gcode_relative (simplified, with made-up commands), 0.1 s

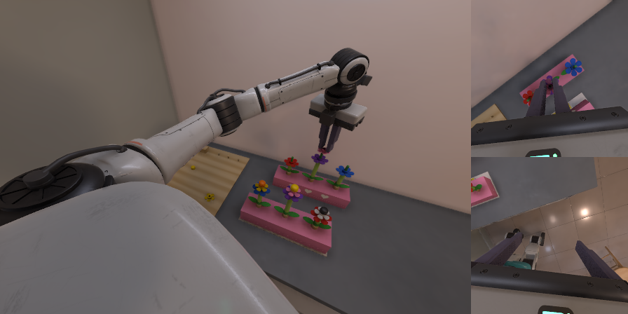R 366 -246 339, 0 0 -100, 0 -100 0, 128. L 647 227 222, 28 -1 -96, -4 -100 0, 16. Base. Head 51 40. Camera 124 66 551, 48 60 -64, 78 -63 0

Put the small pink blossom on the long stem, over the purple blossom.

T2 G91 G1 X0.1 Y0.0 Z-3.7 A0.0 B0.0 C0.0 S10.2
